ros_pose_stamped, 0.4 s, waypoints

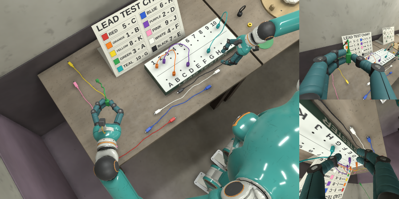R 397 -277 139, 37 34 -87, -67 74 0, 36, tips 0 -27 146, 12 26 147, -12 26 147. L 576 270 388, 66 -69 -30, -72 -69 1, 9, tips 0 12 144, 12 -14 146, -12 -14 146. Base. Camera 266 413 1351, 21 -24 -95, -77 -63 0
right_pose: {position: {x: 0.3969, y: -0.2774, z: 0.1388}, orientation: {x: -0.347, y: 0.902, z: 0.095, w: 0.240}}
right_gripper: {position: 0.0362}
right_thumb: {thumb_x: 0.0000, thumb_y: -0.0273, thumb_z: 0.1457}
right_index: {index_x: 0.0115, index_y: 0.0261, index_z: 0.1469}
right_middle: {middle_x: -0.0115, middle_y: 0.0260, middle_z: 0.1469}
left_pose: {position: {x: 0.5763, y: 0.2704, z: 0.3882}, orientation: {x: 0.742, y: -0.312, z: 0.543, w: 0.238}}
left_gripper: {position: 0.0092}
left_thumb: {thumb_x: 0.0000, thumb_y: 0.0121, thumb_z: 0.1439}
left_index: {index_x: 0.0115, index_y: -0.0143, index_z: 0.1458}
left_middle: {middle_x: -0.0115, middle_y: -0.0141, middle_z: 0.1461}
base: {forward: 0.0000, left: 0.0000, turn_left: 0.000}

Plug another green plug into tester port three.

right_pose: {position: {x: 0.3989, y: -0.2536, z: 0.1352}, orientation: {x: -0.371, y: 0.895, z: 0.094, w: 0.231}}
right_gripper: {position: 0.0365}
right_thumb: {thumb_x: 0.0000, thumb_y: -0.0265, thumb_z: 0.1456}
right_index: {index_x: 0.0115, index_y: 0.0262, index_z: 0.1469}
right_middle: {middle_x: -0.0115, middle_y: 0.0261, middle_z: 0.1469}
left_pose: {position: {x: 0.5214, y: 0.1673, z: 0.3858}, orientation: {x: 0.630, y: -0.446, z: 0.515, w: 0.373}}
left_gripper: {position: 0.0000}
left_thumb: {thumb_x: 0.0000, thumb_y: 0.0043, thumb_z: 0.1406}
left_index: {index_x: 0.0115, index_y: -0.0063, index_z: 0.1429}
left_middle: {middle_x: -0.0115, middle_y: -0.0074, middle_z: 0.1440}
base: {forward: 0.0000, left: -0.0001, turn_left: 0.000}
